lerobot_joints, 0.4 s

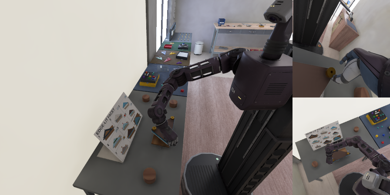R joints 69 12 -96 70 112 -69 -91, 418 59 830, 1 0 -100, -77 64 -1, 26, tips 15 11 104, 13 62 105, 6 37 62, -8 34 56, -18 32 50. Torso joints 694. Base. Camera 526 560 1501, 2 -81 -59, -100 -1 -3
{"j1.pos": 68.5, "j2.pos": 12.1, "j3.pos": -96.4, "j4.pos": 69.9, "j5.pos": 111.9, "j6.pos": -69.5, "j7.pos": -91.4, "grip.pos": 32, "thumb_x.pos": 14.7, "thumb_y.pos": 11.4, "thumb_z.pos": 104.5, "index_x.pos": 12.9, "index_y.pos": 62.1, "index_z.pos": 105.3, "middle_x.pos": 5.7, "middle_y.pos": 36.9, "middle_z.pos": 61.8, "ring_x.pos": -8.0, "ring_y.pos": 34.1, "ring_z.pos": 55.5, "little_x.pos": -17.7, "little_y.pos": 32.4, "little_z.pos": 50.1, "t1.pos": 694.0, "forward.pos": 0.0, "left.pos": 0.0, "turn_left.pos": 0.0}

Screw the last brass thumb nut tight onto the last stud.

{"j1.pos": 68.9, "j2.pos": 17.0, "j3.pos": -98.0, "j4.pos": 76.2, "j5.pos": 112.1, "j6.pos": -67.5, "j7.pos": -90.1, "grip.pos": 25, "thumb_x.pos": 22.3, "thumb_y.pos": 16.2, "thumb_z.pos": 104.3, "index_x.pos": 13.0, "index_y.pos": 61.4, "index_z.pos": 105.2, "middle_x.pos": 5.7, "middle_y.pos": 36.9, "middle_z.pos": 61.9, "ring_x.pos": -8.1, "ring_y.pos": 34.1, "ring_z.pos": 55.6, "little_x.pos": -17.5, "little_y.pos": 32.4, "little_z.pos": 50.2, "t1.pos": 693.1, "forward.pos": -0.1, "left.pos": -0.1, "turn_left.pos": 0.0}
